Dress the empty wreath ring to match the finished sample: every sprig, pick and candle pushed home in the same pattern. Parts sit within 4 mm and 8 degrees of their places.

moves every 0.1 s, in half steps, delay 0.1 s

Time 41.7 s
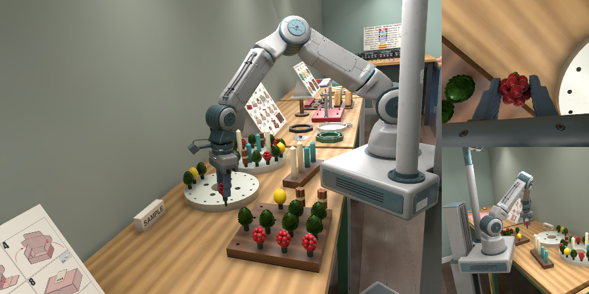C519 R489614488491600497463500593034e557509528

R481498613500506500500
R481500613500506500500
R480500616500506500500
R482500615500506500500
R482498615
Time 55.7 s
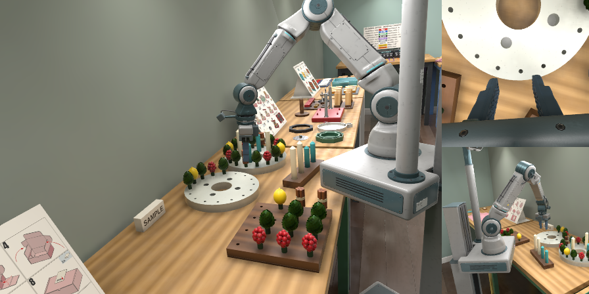C519 R515609530490600501508500600041e584490541

R561504408499496498500
R559504409
R559504409499496498500
R561502408
R561502408500498500500
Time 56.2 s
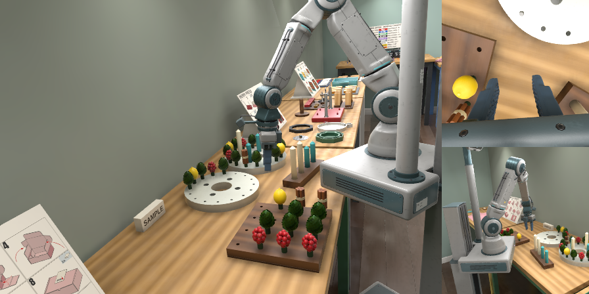C519 R530610506491600501504500600041e588484526

R559502409500498500500
R557504413
R553508419499498498500
R540516442e492502475
R525520465
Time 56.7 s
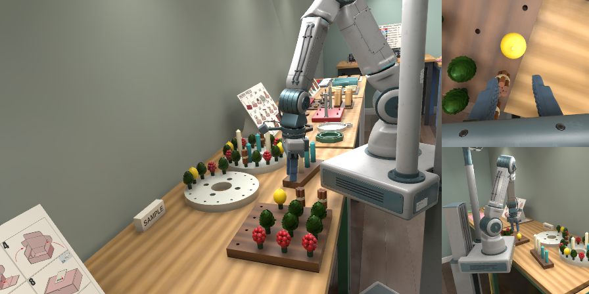C519 R545611483491600501503499600041e589482514

R511514486
hold
R500500500
R500500500
R500502500
